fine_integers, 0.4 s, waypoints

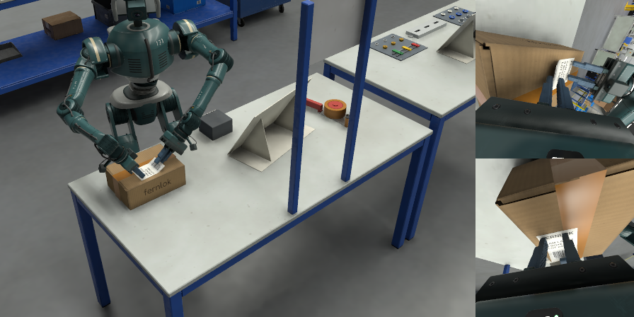R 572 -217 123, -9 50 -86, -98 -19 0, 30. L 548 -125 128, 15 -78 -61, 12 -60 79, 10. Base. Camera 2263 -612 1468, -72 35 -60, 44 90 -1
57194,-21664,12254,-21158,17475,5703,2985,54765,-12540,12822,22206,2245,1032,1000,0,0,0

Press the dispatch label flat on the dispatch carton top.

57171,-21665,11491,-21168,17515,5661,2978,54731,-11975,13386,22255,2221,1003,1000,-60,8,2
